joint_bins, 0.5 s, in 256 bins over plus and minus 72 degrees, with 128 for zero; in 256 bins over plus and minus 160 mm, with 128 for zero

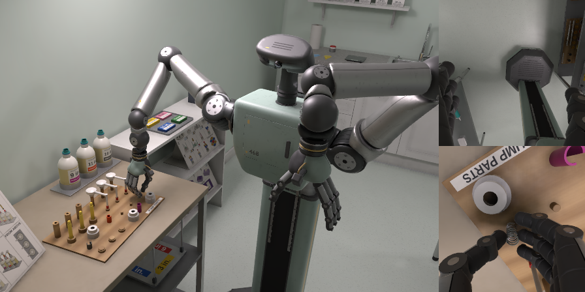R joints 39 121 -82 130 -44 -4 110, 194 -536 45, 4 -1 -100, 98 -19 4, 12, tips 0 -15 144, 23 12 146, 0 15 147, -23 12 146. L joints 163 34 -133 113 -78 54 -119, 425 233 420, 0 0 -100, 0 -100 0, 126, tips 0 76 145, 23 -74 147, 0 -74 147, -23 -74 147. Torso joints 715. Base. Camera 1174 481 940, -75 -49 -44, -56 82 5

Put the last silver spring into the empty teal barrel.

129 138 135 131 123 137 128 0 128 128 128 128 127 128 128 127 128 128 127 128 128 128 128 128 128 128 128 255 128 128 128 128 128 128 128 128 128 128 128 128 128 128 128 128
